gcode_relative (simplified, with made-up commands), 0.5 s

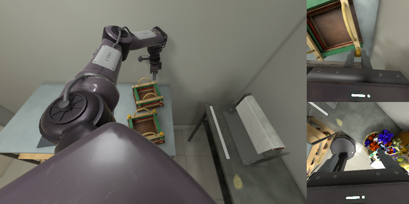R 381 -343 414, 0 0 -100, 0 -100 0, 110. L 531 558 133, 0 0 -100, 69 72 0, 17. Base. Head 50 52. Camera 105 58 695, 39 47 -79, 77 -64 0

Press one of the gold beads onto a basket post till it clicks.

T1 G91 G1 X-0.1 Y0.4 Z0.2
T2 G91 G1 X-0.3 Y0.5 Z-8.0 A0.0 B0.0 C0.0 S0.0
